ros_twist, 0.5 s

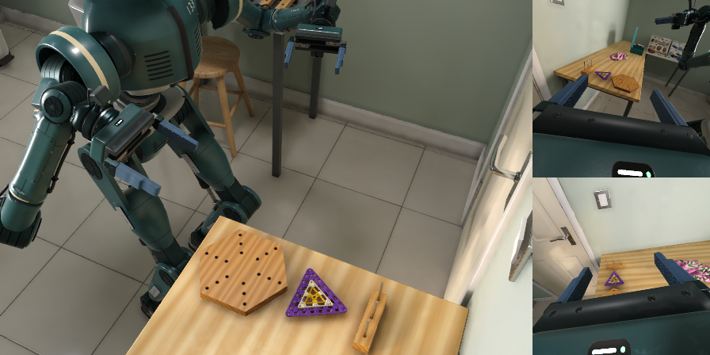R 414 -312 1194, 93 18 -30, 22 -97 9, 110. L 355 211 1066, 41 -90 -13, -91 -41 -1, 110. Base. Camera 910 -723 1834, -41 55 -73, 80 59 0

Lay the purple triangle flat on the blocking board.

right_twist: {linear: {x: 0.000, y: 0.000, z: 0.000}, angular: {x: 0.00, y: 0.00, z: 0.00}}
right_gripper: {position: 0.110}
left_twist: {linear: {x: 0.000, y: 0.000, z: 0.000}, angular: {x: 0.00, y: 0.00, z: 0.00}}
left_gripper: {position: 0.110}
cmd_vel: {linear: {x: 0.018, y: -0.024}, angular: {z: 0.031}}
